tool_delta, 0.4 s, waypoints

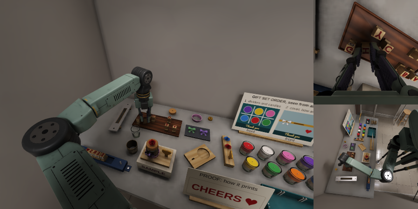R -63 493 502, 0 100 0, 99 0 17, 21. Base. Camera 539, 0 62 78, 100 0 0

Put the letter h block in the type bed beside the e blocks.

R500500493500500500495 B500500500
